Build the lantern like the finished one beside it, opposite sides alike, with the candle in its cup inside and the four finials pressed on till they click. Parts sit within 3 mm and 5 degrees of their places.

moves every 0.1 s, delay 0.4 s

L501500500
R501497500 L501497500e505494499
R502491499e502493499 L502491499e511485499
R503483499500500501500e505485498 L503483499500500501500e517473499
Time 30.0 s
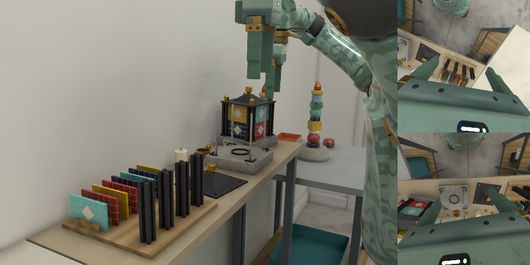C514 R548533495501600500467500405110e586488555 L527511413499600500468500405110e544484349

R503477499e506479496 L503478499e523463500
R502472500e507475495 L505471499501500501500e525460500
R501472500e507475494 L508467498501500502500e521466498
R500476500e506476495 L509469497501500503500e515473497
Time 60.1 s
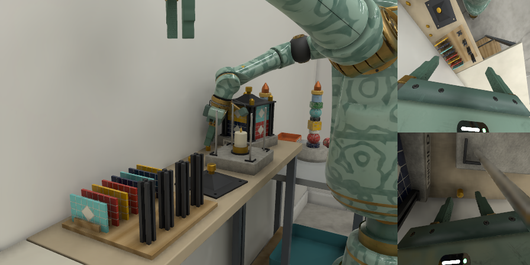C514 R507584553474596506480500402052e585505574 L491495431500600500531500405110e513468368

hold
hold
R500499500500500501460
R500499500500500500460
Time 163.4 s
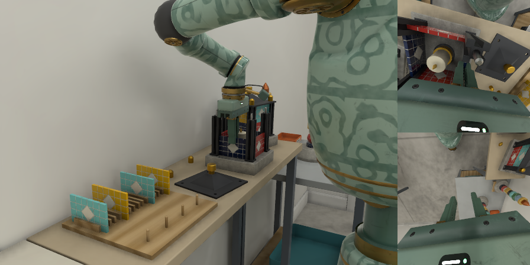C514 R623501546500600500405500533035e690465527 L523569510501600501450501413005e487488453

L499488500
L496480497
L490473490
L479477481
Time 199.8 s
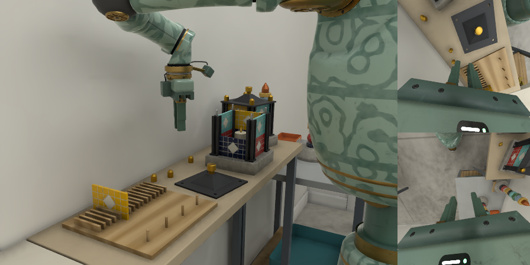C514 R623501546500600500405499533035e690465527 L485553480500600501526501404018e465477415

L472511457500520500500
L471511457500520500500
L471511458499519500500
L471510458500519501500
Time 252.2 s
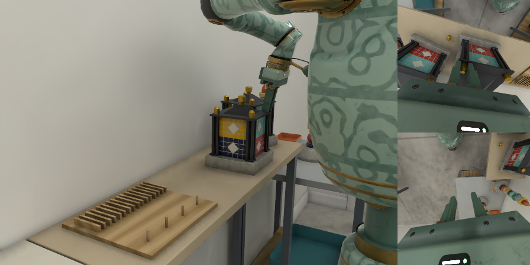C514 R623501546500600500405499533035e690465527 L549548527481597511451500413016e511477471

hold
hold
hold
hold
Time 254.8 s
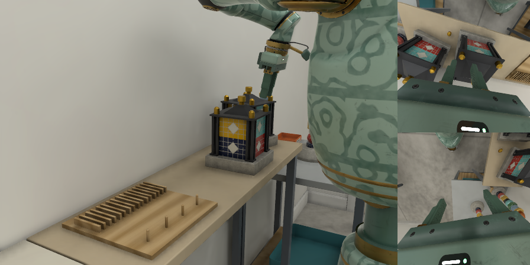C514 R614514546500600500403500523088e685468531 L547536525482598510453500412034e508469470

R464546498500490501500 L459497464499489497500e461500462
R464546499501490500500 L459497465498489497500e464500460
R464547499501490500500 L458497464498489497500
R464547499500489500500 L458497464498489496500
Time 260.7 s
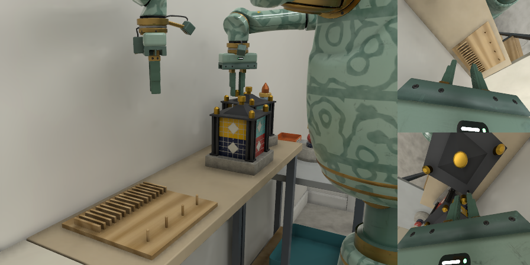C514 R527541540501600500403501474016e599479528 L474525462500600500520500402034e464467391

hold
hold
hold
hold
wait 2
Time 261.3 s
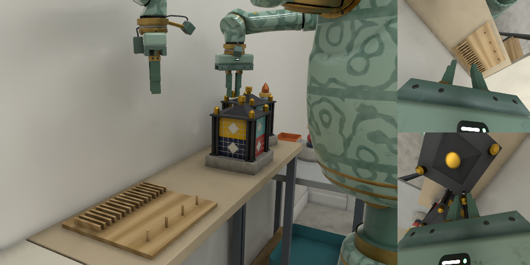C514 R526542540500600500403500474016e596479526 L474525462500600500520500402034e464467391

R500501500
R500503501
R500504501
R501505500
R501505500
R501505500
R500505500
R500505499
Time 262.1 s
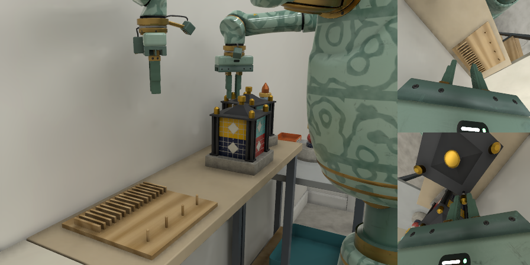C514 R526543541500600500403500474016e596480525 L474525462500600500520500402034e464467391

R500505499
R501505500
R501505500
R500504500
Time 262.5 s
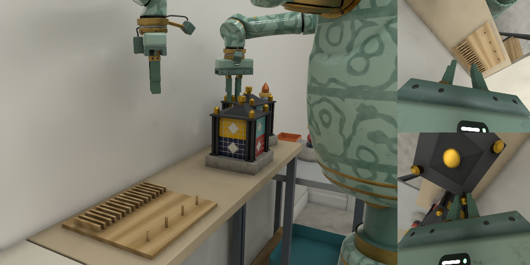C514 R526546541500600500403500474016e596481525 L474525462500600500520500402034e464467391

R500504500
R500505500
R501504500
R501502500
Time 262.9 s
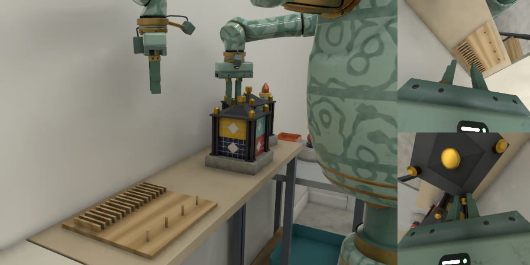C514 R526548541500600500403500474016e596483525 L474525462500600500520500402034e464467391

hold
hold
R500503500
R500507500
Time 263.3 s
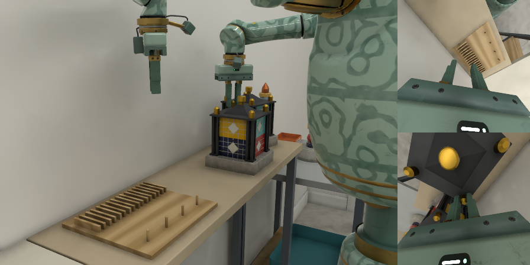C514 R526550540500600500403500474016e595484524 L474525462500600500520500402034e464467391

R500511500 L500500500
R501514500
hold
R501512500
hold
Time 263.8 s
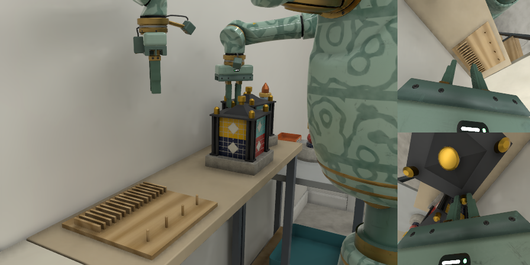C514 R526550540500600501403500474016e595484524 L474525462500600500520500402034e464467391

hold
R500508500e501509498
R500504500e501506499
R500501500
R500498500
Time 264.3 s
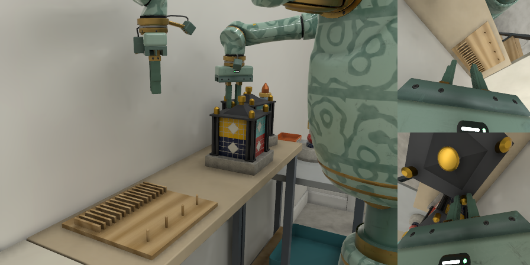C514 R526551540500600501403500474016e595485524 L474525462500600500520500402034e464467391

hold
hold
hold
hold
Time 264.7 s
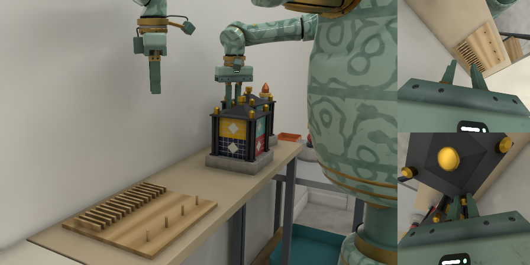C514 R526551540500600501403500474016e595486524 L474525462500600500520500402034e464467391

hold
R500499500
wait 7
R500500500500500500518
hold
hold
hold
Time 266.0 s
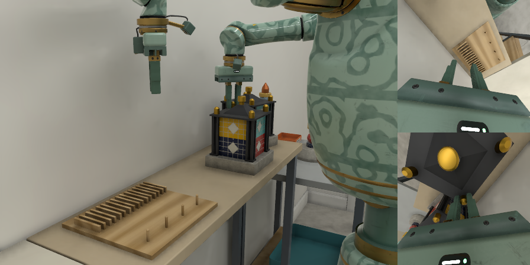C514 R526551540500600500403500474016e595485524 L474525462500600500520500402034e464467391

R501497499
R501489499
R502479500
R507468498
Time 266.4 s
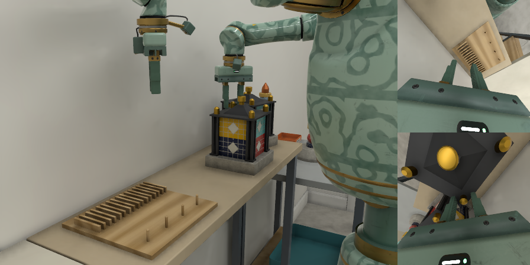C514 R526551541500600500403500474034e595485524 L474525462500600500520500402034e464467391

R515462494
R529463488
R541469484
R545474483
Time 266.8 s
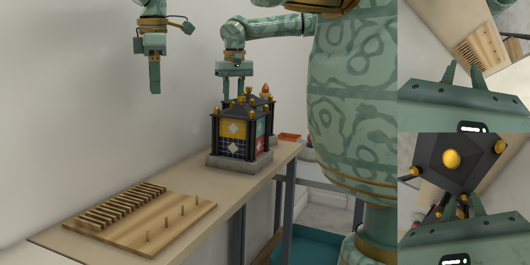C514 R526545540500600500403500474034e596483525 L473525462500600500520500402034e464467391

R540478485499500500500
R528485489e525496509
R516492493
R507497496
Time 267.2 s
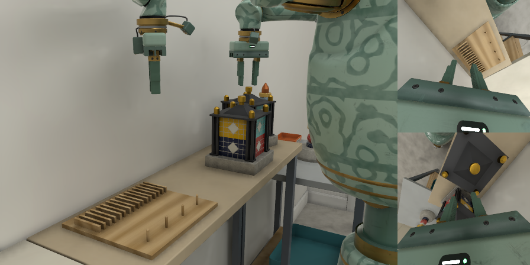C514 R539531536500600501403500474034e609474534 L474525462500600500520500402034e464467391

hold
hold
hold
hold
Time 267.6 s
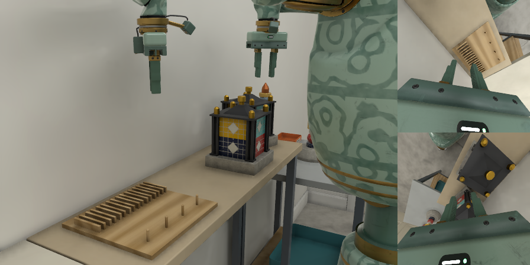C514 R549525532499600500403499474034e621472539 L474525462500600500520500402034e464466391

hold
hold
hold
hold
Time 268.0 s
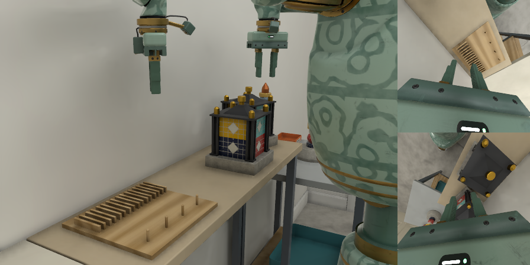C514 R549525532500600500403500474034e621472539 L474525462500600500520500402034e464466391

hold
hold
hold
hold
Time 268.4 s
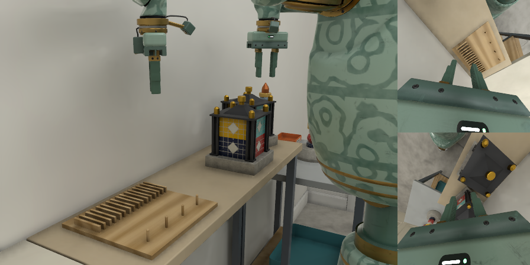C514 R549525532500600500403500474034e621472539 L474525462500600500520500402034e464466391

done
